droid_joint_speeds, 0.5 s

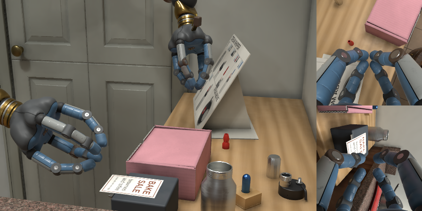R joints 83 59 -139 125 -38 -62 140, 617 -264 142, 93 -1 -35, 24 -71 66, 29, tips 0 -25 179, 25 0 179, 0 24 179, -24 0 179. L joints 54 78 -105 93 97 -45 99, 757 191 181, 22 -52 -82, -42 -81 40, 10, tips 0 15 179, 15 0 179, 0 -15 179, -15 0 179. Torso joints 454. Base. Camera 934 -1014 494, -22 93 -30, 97 23 0

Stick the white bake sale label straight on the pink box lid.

[-0.02, -0.12, -0.05, -0.26, -0.17, 0.10, 0.13, 0.85, 0.000, 0.000, 0.000, 0.000, 0.000, 0.000, 0.000, 0.000, 0.000, 0.000, 0.000, 0.000, 0.00, 0.00, 0.00, 0.00, 0.00, 0.00, 0.00, 0.95, 0.000, 0.000, 0.000, 0.000, 0.000, 0.000, 0.000, 0.000, 0.000, 0.000, 0.000, 0.000, 0.001, 0.000, 0.000, 0.000]
